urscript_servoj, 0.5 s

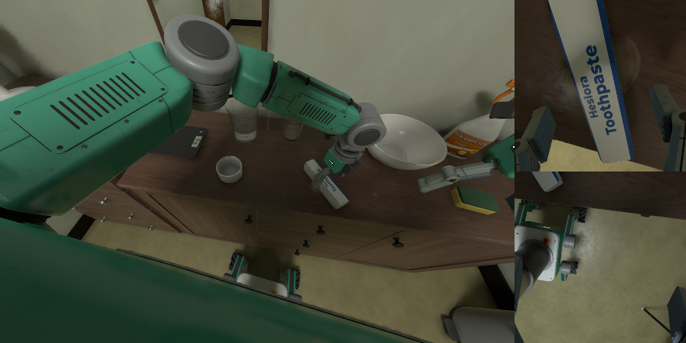R joints 169 21 9 137 -36 -40 35, 329 -301 253, 0 0 -100, -1 -100 0, 116. L joints 94 -14 66 69 -77 -68 119, 453 -135 54, 0 0 -100, 63 -78 0, 85. Torso joints 333. Base. Head 14 55. Camera 112 14 525, 55 14 -83, 24 -97 0
servoj([2.9421, 0.3638, 0.1555, 2.3866, -0.6316, -0.6987, 0.6041]) # right
rq_move(0) # right
servoj([1.6362, -0.2474, 1.1448, 1.2119, -1.3441, -1.1803, 2.0827]) # left
rq_move(68) # left
set_torso([0.333])
set_base([0.000, 0.000, 0.0000])
set_head([0.2471, 0.9679])

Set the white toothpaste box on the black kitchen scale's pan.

servoj([2.9346, 0.3633, 0.1490, 2.3905, -0.6395, -0.6860, 0.6060]) # right
servoj([1.5721, -0.2499, 1.1248, 1.1693, -1.3876, -1.1567, 2.0758]) # left
set_torso([0.336])
set_base([0.000, 0.000, 0.0001])
